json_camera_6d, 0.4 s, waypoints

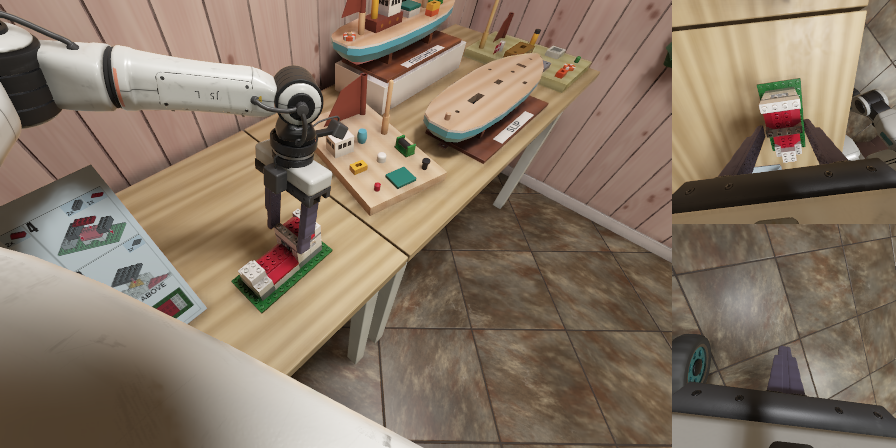R 385 798 611, 32 53 78, 85 20 -49, 0. L -90 17 592, -15 72 68, 73 54 -42, 72. Base. Head 25 52. Camera 1306, 0 -62 -79
{"right": {"position": [0.385, 0.798, 0.611], "rotation": [0.413, -0.822, 0.392, 0.852, 0.196, -0.486], "gripper": 0.000}, "left": {"position": [-0.090, 0.017, 0.592], "rotation": [0.665, -0.435, 0.607, 0.732, 0.538, -0.417], "gripper": 0.072}, "base": [0.000, 0.000, 0.000], "head": [0.437, 0.907]}

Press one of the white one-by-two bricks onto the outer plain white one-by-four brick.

{"right": {"position": [0.385, 0.797, 0.611], "rotation": [0.413, -0.822, 0.392, 0.852, 0.196, -0.486], "gripper": 0.000}, "left": {"position": [-0.090, 0.009, 0.581], "rotation": [0.665, -0.435, 0.607, 0.732, 0.538, -0.417], "gripper": 0.072}, "base": [0.000, 0.000, 0.000], "head": [0.437, 0.907]}
